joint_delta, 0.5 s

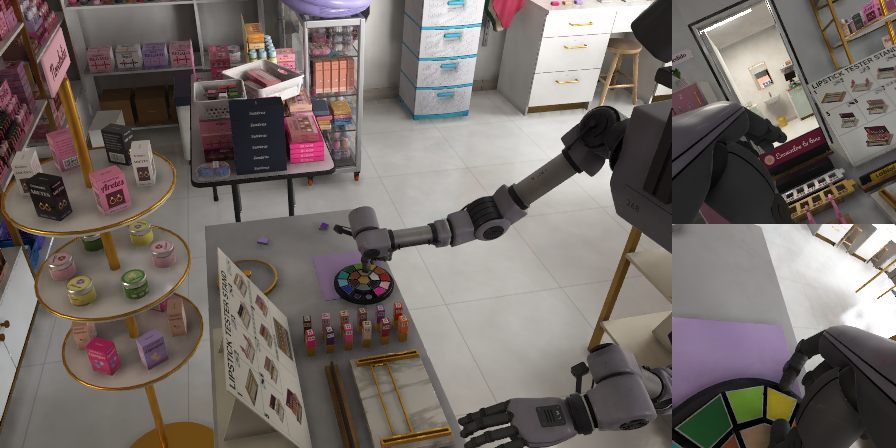R joints 32 19 53 -5 -107 128, 473 -514 15, 10 12 -99, -78 -60 -15, 16, tips 15 24 108, 23 66 109, 5 45 62, -12 43 56, -28 40 51. L joints 10 0 120 23 -65 -4, 571 188 222, 43 -34 -84, -86 13 -49, 96, tips 15 12 123, 26 -105 124, 5 -106 125, -16 -106 122, -40 -102 103. Torso joints 504. Base. Camera 1048 658 1102, -30 -76 -58, -93 37 0

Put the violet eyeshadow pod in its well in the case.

R496507540504464494502t501500500i500503500m500499511r500497509l500498508 B500500500
